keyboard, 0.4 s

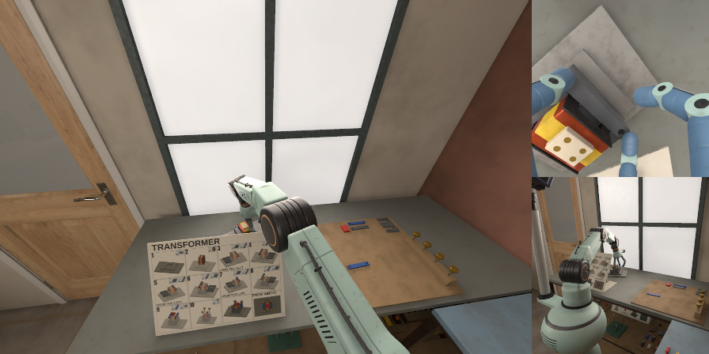R -50 650 606, 21 97 11, 79 -10 -61, 68, tips 0 -55 146, 20 12 142, -35 33 146. Base. Camera 734, 0 53 84, 100 0 0

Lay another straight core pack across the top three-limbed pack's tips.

> f2 s1 i1 z6 thumb 0 -16 2 index 24 13 6 middle -19 14 5
